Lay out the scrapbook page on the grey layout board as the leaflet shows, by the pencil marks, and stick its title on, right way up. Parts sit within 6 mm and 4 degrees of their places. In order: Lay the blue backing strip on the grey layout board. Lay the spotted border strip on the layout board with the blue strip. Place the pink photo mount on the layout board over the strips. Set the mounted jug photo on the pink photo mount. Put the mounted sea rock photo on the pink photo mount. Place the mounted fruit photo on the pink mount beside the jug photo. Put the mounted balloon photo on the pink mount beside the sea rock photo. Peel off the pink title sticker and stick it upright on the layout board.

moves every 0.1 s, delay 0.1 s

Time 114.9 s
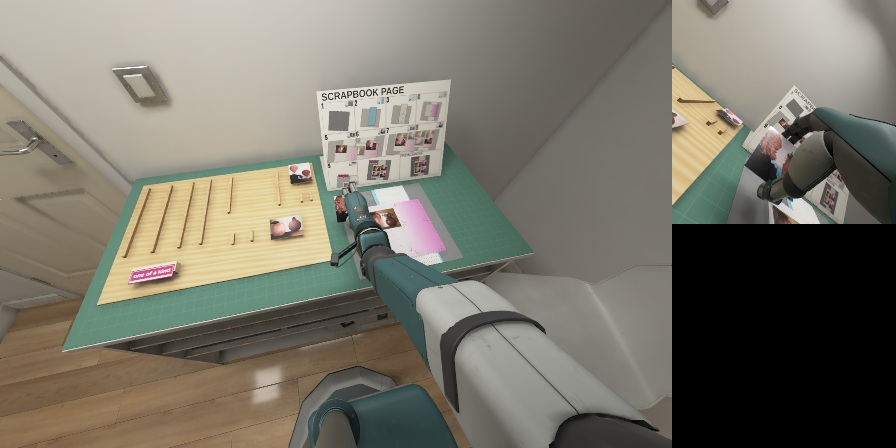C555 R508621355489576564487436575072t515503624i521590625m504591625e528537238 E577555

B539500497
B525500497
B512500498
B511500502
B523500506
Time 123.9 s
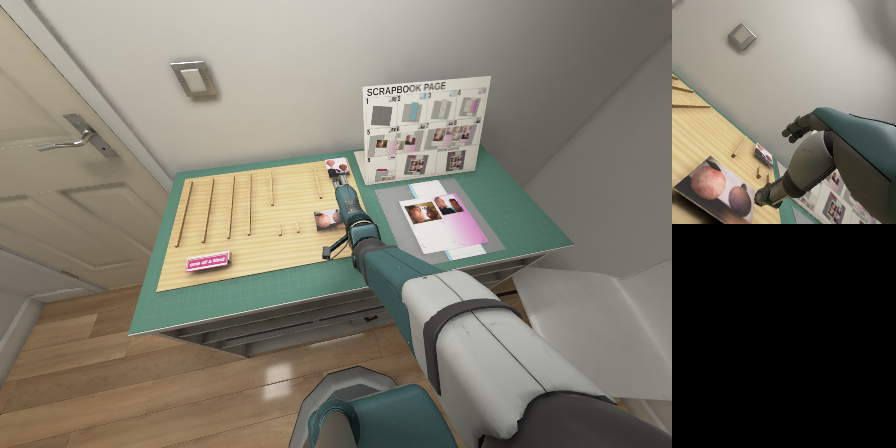C555 R502618359487574566485433573085t515497624i521597625m504597625e532538242 E577555

hold
hold
hold
hold
hold
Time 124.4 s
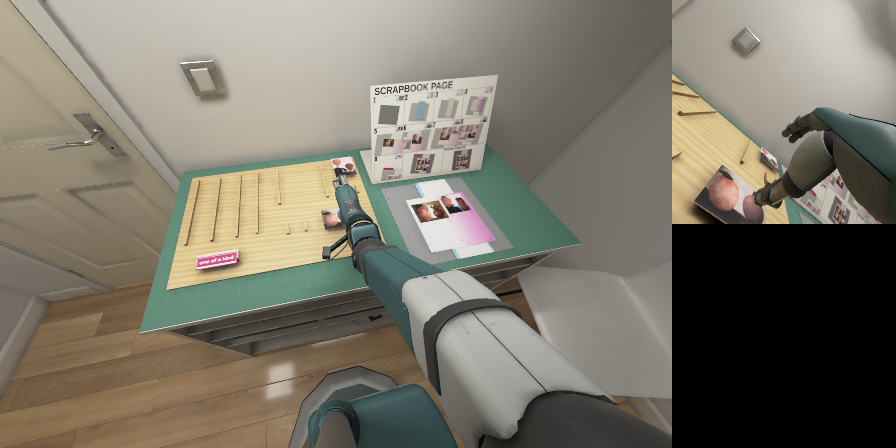C555 R502618359487574566485433573085t515497624i521597625m504597625e530538241 E577555

hold
R500502501493500499500
R499504502487500497500
R499504502484500497500
R499505501484500497500
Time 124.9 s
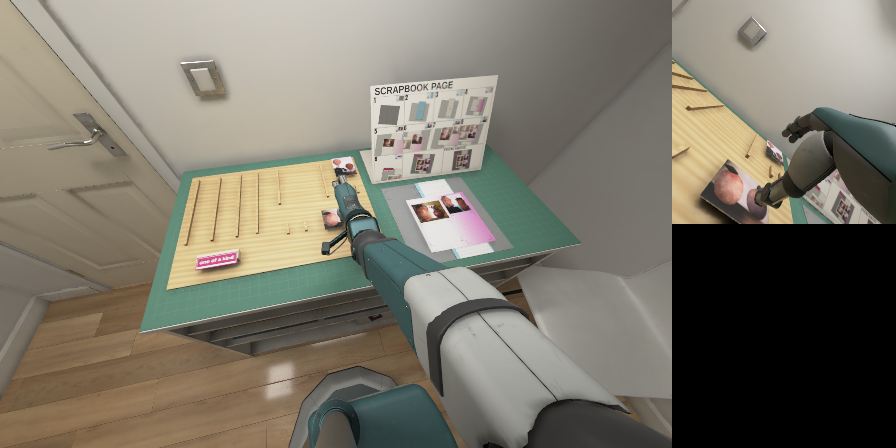C555 R502621359489584553484446582085t515497624i521597625m504597625e530538240 E577555

R499506501483500496500
R499507502483500496500
R499508503483500497500
R499509502484500497500
R499511502484500496500
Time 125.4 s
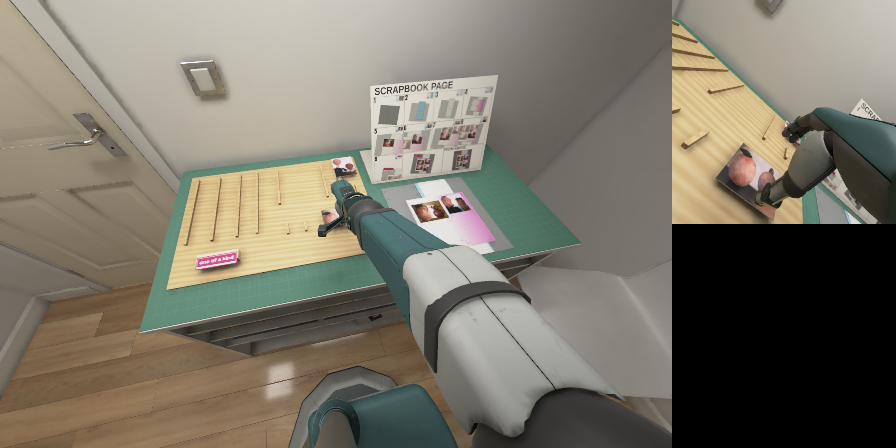C555 R501625359495597525481474595085t515497624i521597625m504597625e529540244 E577555

R499513502484500496500
R499517502486500497500
R500520501488500498500
R500517501493500499500
R500512501
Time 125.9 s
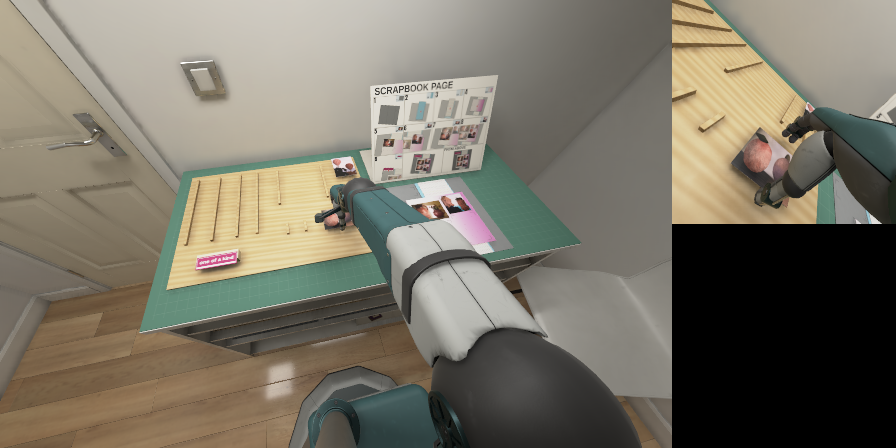C555 R501634359499600502480498598085t515497624i521597625m504597625e527545252 E577555

R500509500500500500500
R500508499
R500505500
hold
hold
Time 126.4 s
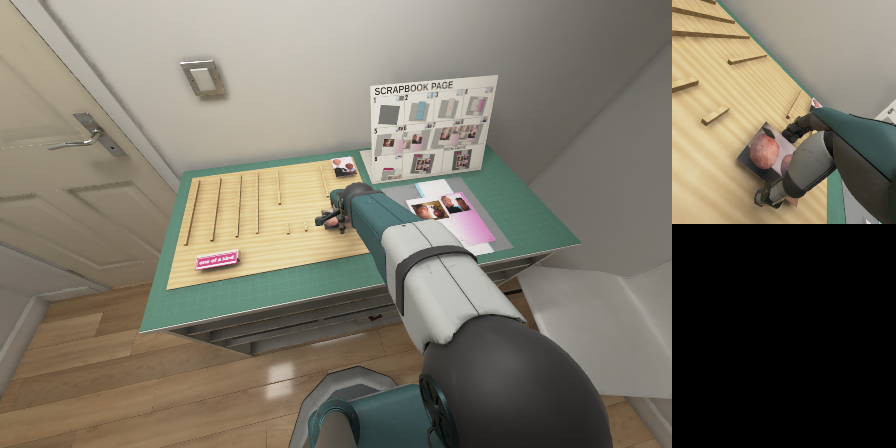C555 R501638360499600502480498598085t515497624i521597625m504597625e527547253 E577555

Rt500507500i500494500m500494500
hold
Rt500507500i500494500m500494500
Rt500505501m500498501
Rt500502500m500498500
R500497500t500503500m500499500
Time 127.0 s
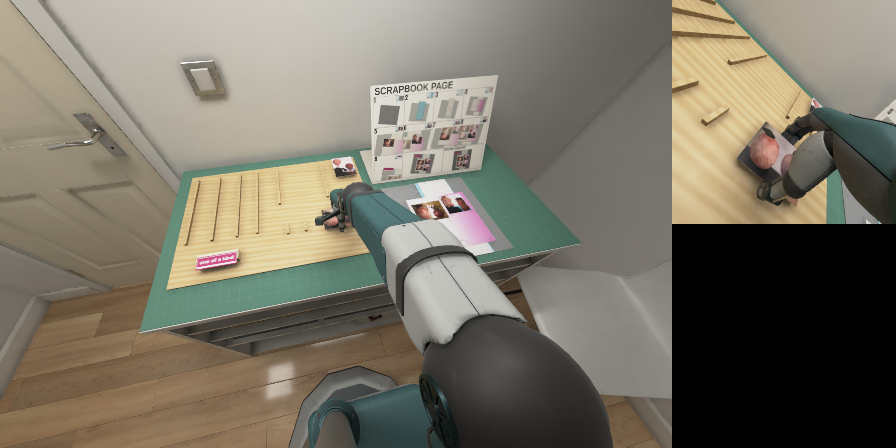C555 R501637359499600502480498598073t515502624i521590625m504591625e527546253 E577555

R500492499m500499500
R498484494503499500500i500498500
R496478489507499501500t501503501m500499501
R492477481512498503500
R489481475515497504500m500498501
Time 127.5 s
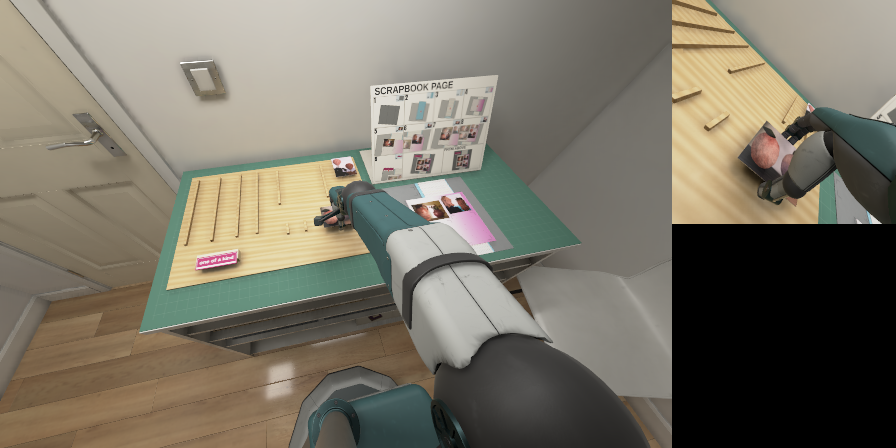C555 R500630357498600509479491597072t515503624i521590625m504591626e528541245 E577555

R488486473516497504500i500498501m500498500
R488489473517497504500t500502500i500497500m500499499
R488492473517496504500t500503500
R488494472516496505500i500497500
R488496473516496505500t500503500
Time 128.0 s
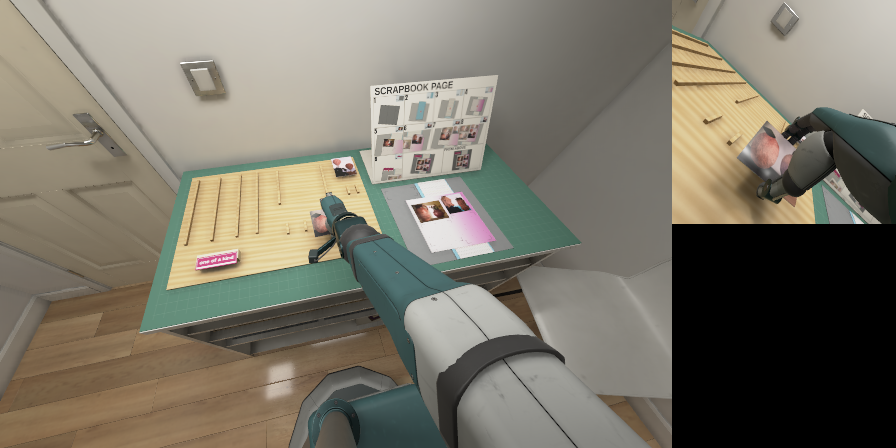C555 R494623343489592539475460588072t516503624i521589625m504590625e529533230 E577555

R487497474516496505500
R488497476515496505500
R490498480512497505500
R494499488507498503500
hold
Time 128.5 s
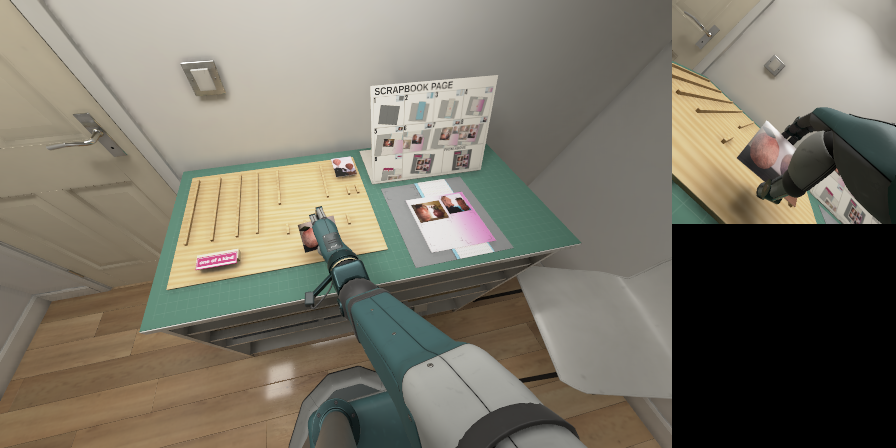C555 R488621333480578559474438574072t515503624i521589625m504590625e529532226 E577555

hold
hold
B504500499
B515500497
B530500494
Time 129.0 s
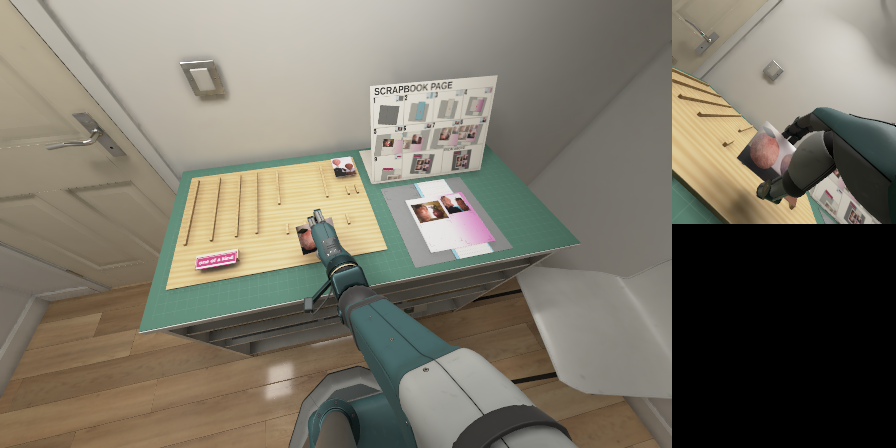C555 R488621332479577561474436572072t515503624i521589625m504590625e530532226 E577555

B544500490
B553499488
B556499487
B553499489
B545500492
